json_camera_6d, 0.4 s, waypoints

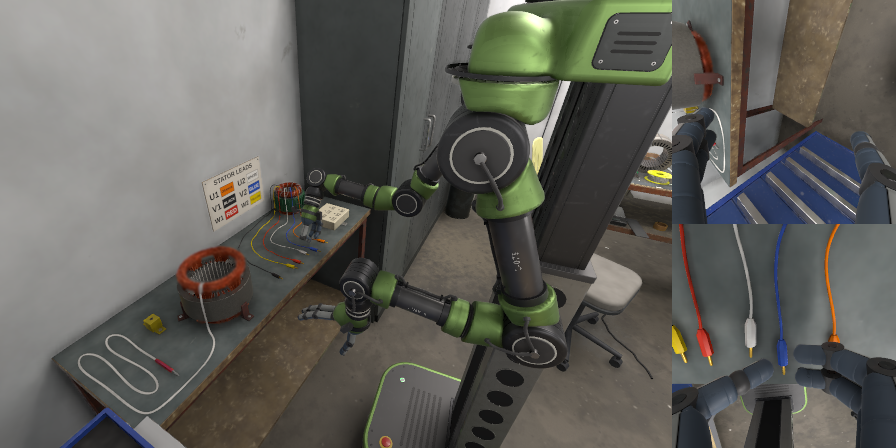R -97 61 1270, -2 85 52, 43 -46 78, 17, tips 0 -18 129, 12 17 130, -12 17 130. L -31 288 869, -60 52 62, 71 70 10, 126, tips 0 75 145, 12 -74 147, -12 -74 147. Base. Camera 1578, 0 -85 -53
{"right": {"position": [-0.097, 0.061, 1.270], "rotation": [-0.905, -0.234, 0.356, 0.425, -0.465, 0.776], "gripper": 0.017, "thumb": [0.000, -0.018, 0.129], "index": [0.012, 0.017, 0.130], "middle": [-0.012, 0.017, 0.130]}, "left": {"position": [-0.031, 0.288, 0.869], "rotation": [0.382, -0.492, 0.782, 0.707, 0.701, 0.096], "gripper": 0.126, "thumb": [0.000, 0.075, 0.145], "index": [0.012, -0.074, 0.147], "middle": [-0.012, -0.074, 0.147]}, "base": [0.000, 0.000, 0.000]}

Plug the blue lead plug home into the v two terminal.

{"right": {"position": [-0.091, 0.088, 1.278], "rotation": [-0.905, -0.235, 0.356, 0.426, -0.464, 0.777], "gripper": 0.018, "thumb": [0.000, -0.018, 0.130], "index": [0.012, 0.017, 0.130], "middle": [-0.012, 0.017, 0.130]}, "left": {"position": [-0.031, 0.288, 0.869], "rotation": [0.382, -0.492, 0.782, 0.706, 0.701, 0.096], "gripper": 0.126, "thumb": [0.000, 0.075, 0.145], "index": [0.012, -0.074, 0.147], "middle": [-0.012, -0.074, 0.147]}, "base": [0.000, 0.000, 0.000]}
